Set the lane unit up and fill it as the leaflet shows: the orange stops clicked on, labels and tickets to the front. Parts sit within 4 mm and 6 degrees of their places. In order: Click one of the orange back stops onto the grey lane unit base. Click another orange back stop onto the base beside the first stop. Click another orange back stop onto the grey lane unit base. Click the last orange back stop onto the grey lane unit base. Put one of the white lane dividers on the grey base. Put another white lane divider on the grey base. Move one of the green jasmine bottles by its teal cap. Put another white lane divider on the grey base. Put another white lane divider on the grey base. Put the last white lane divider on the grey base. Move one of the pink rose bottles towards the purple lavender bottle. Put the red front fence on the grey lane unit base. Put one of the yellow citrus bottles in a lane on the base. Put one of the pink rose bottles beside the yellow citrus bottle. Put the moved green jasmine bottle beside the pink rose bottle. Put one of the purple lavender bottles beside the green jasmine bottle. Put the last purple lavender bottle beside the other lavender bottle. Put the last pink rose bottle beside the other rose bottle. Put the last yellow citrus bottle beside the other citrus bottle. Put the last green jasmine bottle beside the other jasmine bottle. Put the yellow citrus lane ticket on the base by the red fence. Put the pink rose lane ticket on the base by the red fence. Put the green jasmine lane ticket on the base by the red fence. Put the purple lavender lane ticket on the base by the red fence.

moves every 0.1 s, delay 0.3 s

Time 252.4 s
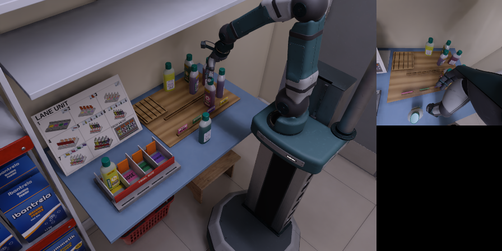C547 R519713522477588459498541591047t515516624i521578625m504578625e583602463

R500524500e499522501
R500528500e498523503
R500525500e499522502
R500522500e500522500
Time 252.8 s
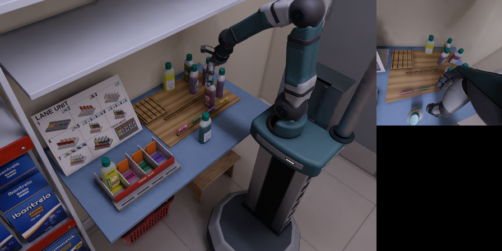C547 R519719522477588459498541591047t515516624i521578625m504578625e582607464

R500520500e501522499
R500521500e501522499
R500521500e501522499
R500523500e500522500
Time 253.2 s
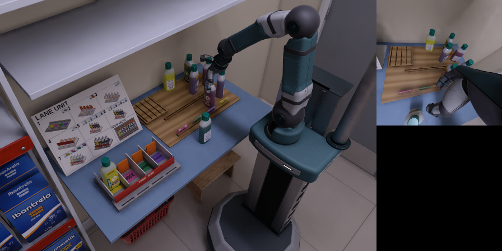C547 R519730522477588459498541591047t515516624i521578625m504578625e582616464

R500522500e500522500
R500522500e500522500
R500521500e500522500
R500521500e500521500
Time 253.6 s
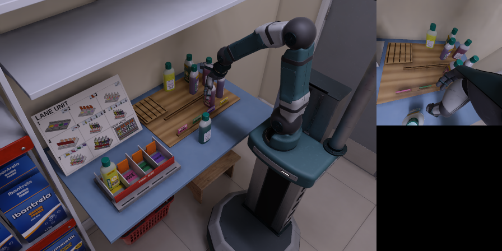C547 R519739522477588459498541591047t515516624i521578625m504578625e582625464

R500518500e501521498
R500513500e503520496
R501507500e503512497
hold
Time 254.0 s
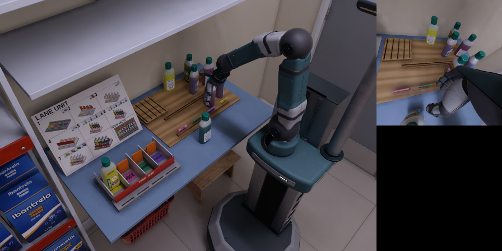C547 R519748522477588459498541591047t515516624i521578625m504578625e582634464

hold
hold
hold
R503490508497508500500t500499500i500502500m500502500
